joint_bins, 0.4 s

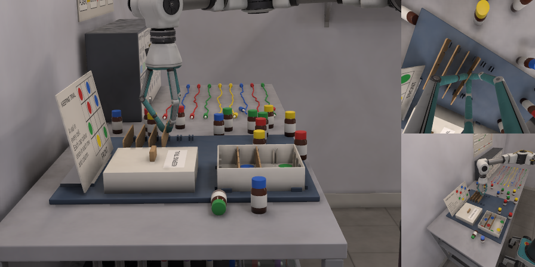R joints 93 23 -90 70 -92 88 43, 635 -43 57, 0 0 -100, -100 -7 0, 0, tips 0 -6 199, 4 4 199, -4 4 199. Torso joints 286. Base. Camera 412 1347 403, 10 -96 -25, -100 -9 -2

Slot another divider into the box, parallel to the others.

139 125 134 150 135 141 153 30 128 128 128 128 128 128 128 128 128 128 128 128 128
